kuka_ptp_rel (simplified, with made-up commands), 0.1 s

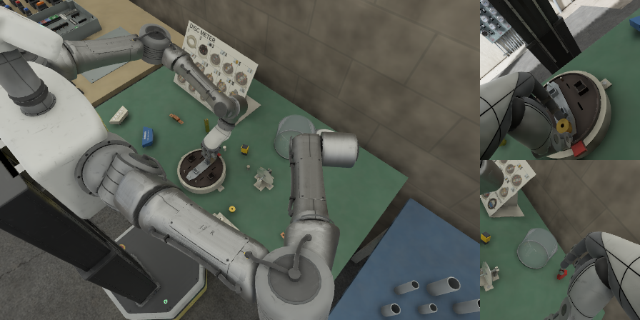R joints 32 106 -41 126 93 -37 8, 525 -439 312, 0 0 -100, 87 50 0, 54, tips 11 2 134, 16 99 135, 7 47 80, -11 43 71. L joints 76 14 -89 88 112 -78 -99, 432 -79 69, 1 1 -100, 100 -3 1, 11, tips 16 -33 134, 16 -72 136, 7 -49 67, -11 -47 60. Torso joints 873. Base. Camera 28 -598 1044, 40 36 -84, 68 -73 1

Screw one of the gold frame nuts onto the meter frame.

R: PTP_REL {A1 0.01, A2 0.08, A3 0.02, A4 -0.05, A5 0.24, A6 0.02, A7 -0.18}
R: GRIP(54.5)
L: PTP_REL {A1 -0.81, A2 3.56, A3 -0.60, A4 4.50, A5 -2.75, A6 8.50, A7 11.76}
L: GRIP(12.6)
